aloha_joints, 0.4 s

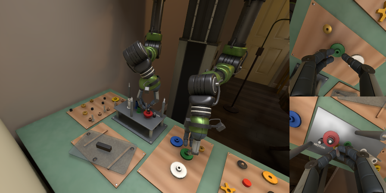R joints -22 5 100 38 -105 90, 441 -7 100, 8 -2 -100, 52 -85 6, 0, tips 0 -9 145, 12 8 146, -12 4 145. L joints -4 -6 103 -23 -65 -143, 485 231 48, -1 0 -100, 87 49 -1, 18, tips 0 18 145, 12 -16 146, -12 -16 146. Torso joints 728. Base. Camera 853 271 459, -69 -49 -53, -61 79 6
[-0.071, -0.099, 1.795, -0.400, -1.126, -2.491, 0.14, 0.000, 0.018, 0.145, 0.012, -0.016, 0.146, -0.012, -0.016, 0.146, -0.392, 0.083, 1.751, 0.665, -1.828, 1.562, 0.00, 0.000, -0.009, 0.145, 0.012, 0.008, 0.146, -0.012, 0.004, 0.145, 0.728, 0.000, 0.000, 0.000]

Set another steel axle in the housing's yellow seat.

[-0.072, -0.101, 1.799, -0.400, -1.127, -2.491, 0.14, 0.000, 0.018, 0.145, 0.012, -0.017, 0.146, -0.012, -0.017, 0.146, -0.395, 0.084, 1.764, 0.666, -1.839, 1.575, 0.00, 0.000, -0.004, 0.143, 0.012, 0.002, 0.144, -0.012, 0.002, 0.144, 0.728, 0.000, 0.000, 0.000]
